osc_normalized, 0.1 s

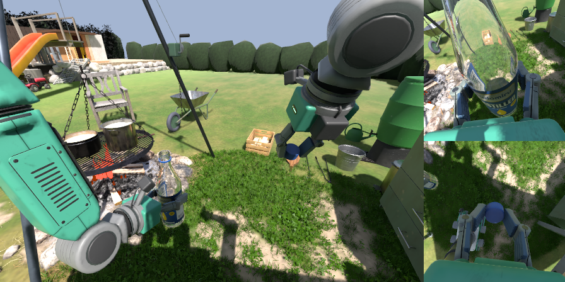R 432 -163 391, 41 0 -91, 0 -100 0, 31. L 495 109 215, 84 -45 -30, -48 -88 0, 64. Base. Head 0 27. Camera 132 -1 568, 89 0 -46, 0 -100 0

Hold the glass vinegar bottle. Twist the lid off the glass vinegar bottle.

[0.003, 0.001, -0.001, 0.000, 0.000, 0.000, 0.63, 0.002, 0.001, -0.001, 0.000, 0.000, 0.000, 0.07, 0.042, 0.000, -0.001, 0.000, 0.000]
